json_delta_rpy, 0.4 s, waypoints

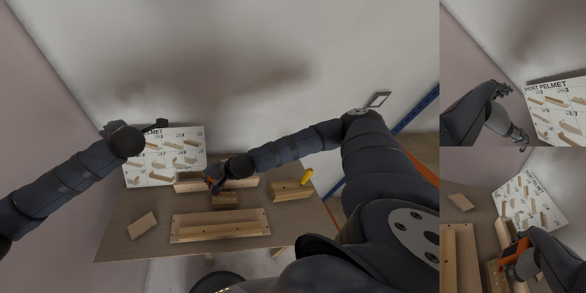R 432 -143 1041, -2 2 -100, 90 43 -1, 36, tips 15 22 124, 21 72 125, 4 73 126, -13 73 122, -27 69 109. L 621 99 1212, 40 14 -91, -85 -31 -42, 96, tips 15 9 124, 21 -102 125, 4 -102 125, -12 -102 122, -27 -99 105. Base. Camera 124 -33 1603, 63 -28 -72, -41 -91 0

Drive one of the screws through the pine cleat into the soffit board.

{"right": {"position": {"x": 0.1, "y": -0.1, "z": 3.4}, "rotation": {"roll": -0.5, "pitch": 0.5, "yaw": 0.0}, "grip": 0.22, "thumb": {"thumb_x": 1.6, "thumb_y": 33.0, "thumb_z": -11.1}, "index": {"index_x": -0.5, "index_y": -19.0, "index_z": -5.0}, "middle": {"middle_x": 0.1, "middle_y": -11.6, "middle_z": -4.1}, "ring": {"ring_x": 0.7, "ring_y": -5.1, "ring_z": -1.1}, "little": {"little_x": 0.0, "little_y": -0.2, "little_z": 0.0}}, "left": {"position": {"x": -0.2, "y": -0.1, "z": 0.1}, "thumb": {"thumb_x": 0.1, "thumb_y": 0.7, "thumb_z": -0.1}, "middle": {"middle_x": 0.0, "middle_y": -0.4, "middle_z": 0.0}, "ring": {"ring_x": 0.0, "ring_y": 0.0, "ring_z": -0.4}, "little": {"little_x": -0.7, "little_y": -2.2, "little_z": -1.1}}, "base": {"forward": -0.3, "left": 0.0, "turn_left": 0.0}}
